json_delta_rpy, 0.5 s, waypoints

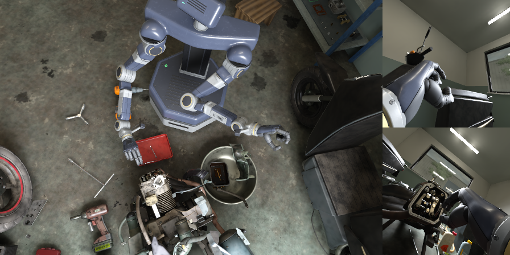R 600 -139 315, 71 55 -43, 34 27 90, 18, tips 15 30 125, 23 63 125, 6 63 125, -10 40 66, -22 39 60. L 453 483 677, 66 75 4, 41 -31 -86, 12, tips 18 -28 106, 17 -66 108, 6 -43 74, -10 -40 66, -22 -39 60. Base. Camera 881 62 1641, -38 1 -92, -24 97 11

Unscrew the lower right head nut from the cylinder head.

{"right": {"position": {"x": -3.4, "y": 5.0, "z": -0.1}, "rotation": {"roll": 4.6, "pitch": 3.7, "yaw": -0.6}, "grip": 0.10, "thumb": {"thumb_x": 0.0, "thumb_y": 6.0, "thumb_z": 0.0}, "index": {"index_x": 0.0, "index_y": -5.0, "index_z": 0.0}, "middle": {"middle_x": 0.0, "middle_y": -5.0, "middle_z": 0.0}, "ring": {"ring_x": 0.0, "ring_y": 0.6, "ring_z": 0.5}, "little": {"little_x": 0.2, "little_y": 0.0, "little_z": 0.1}}, "left": {"position": {"x": 0.0, "y": 0.2, "z": -0.1}, "thumb": {"thumb_x": -0.1, "thumb_y": 0.0, "thumb_z": -0.1}, "index": {"index_x": -0.1, "index_y": -0.1, "index_z": 0.0}, "middle": {"middle_x": 0.0, "middle_y": -0.9, "middle_z": -0.6}, "ring": {"ring_x": 0.0, "ring_y": 0.1, "ring_z": 0.0}, "little": {"little_x": -0.1, "little_y": -0.1, "little_z": 0.4}}}
